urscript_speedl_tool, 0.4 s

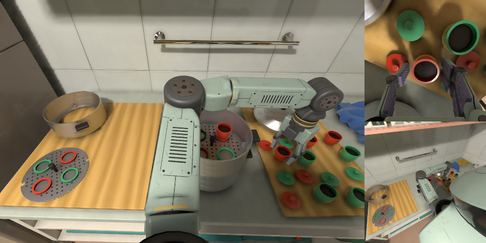R 363 507 378, 0 100 0, 50 0 -86, 63. Base. Camera 559, 0 69 72, 100 0 0

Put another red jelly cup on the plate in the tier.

speedl(in_tool([0.000, -0.001, 0.016, 0.00, 0.00, 0.00]), a=5)
rq_move(161)
set_base([0.000, 0.000, 0.000])
